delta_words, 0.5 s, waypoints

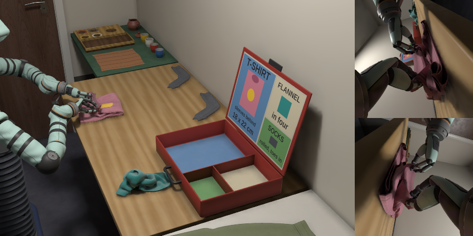R -401 1051 1871, 81 48 33, -14 -39 91, 0, tips 13 28 104, 18 41 105, 3 41 106. L -442 1049 1974, 81 47 34, -53 36 77, 0, tips 13 -29 105, 18 -42 105, 3 -41 106. Base. Camera 1882, -1 51 86, 100 2 0

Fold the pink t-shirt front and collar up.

R left 4 up 1 near 2 ccw 1 tipright 3 close 1t505539478i495473483m502485490 L left 4 near 1 tipaway 2 cw 1 tipright 2t506459475i496528483m502515491 B500500500
